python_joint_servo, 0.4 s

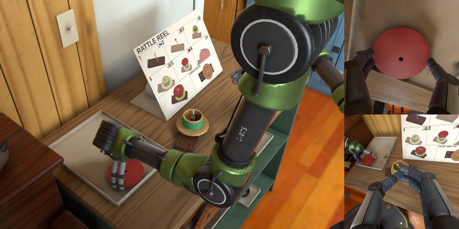R joints 4 -3 106 71 -101 39, 509 -54 237, 52 64 -57, 70 -70 -13, 0, tips 0 -3 145, 12 5 147, -12 5 146. L joints 29 3 82 39 -74 101, 480 367 26, 0 0 -100, 74 -67 0, 111, tips 0 64 146, 12 -64 147, -12 -65 147. Torso joints 800. Base. Camera -257 569 941, 67 -33 -67, -44 -90 0
right.servo_j([0.070, -0.052, 1.846, 1.244, -1.763, 0.687])
right.gripper.move(0.000)
right.move_thumb(0.000, -0.003, 0.145)
right.move_index(0.012, 0.005, 0.147)
right.move_middle(-0.012, 0.005, 0.146)
left.servo_j([0.507, 0.055, 1.423, 0.684, -1.286, 1.768])
left.gripper.move(0.111)
left.move_thumb(0.000, 0.064, 0.146)
left.move_index(0.012, -0.064, 0.147)
left.move_middle(-0.012, -0.065, 0.147)
torso.move(0.800)
base.move(0.000, 0.000, 0.000)

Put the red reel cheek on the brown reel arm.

right.move_thumb(0.000, -0.002, 0.144)
right.move_index(0.012, 0.003, 0.146)
right.move_middle(-0.012, 0.003, 0.146)
left.servo_j([0.381, 0.014, 1.624, 0.633, -1.335, 1.973])
left.gripper.move(0.097)
left.move_thumb(0.000, 0.052, 0.148)
left.move_index(0.012, -0.053, 0.149)
left.move_middle(-0.012, -0.054, 0.149)
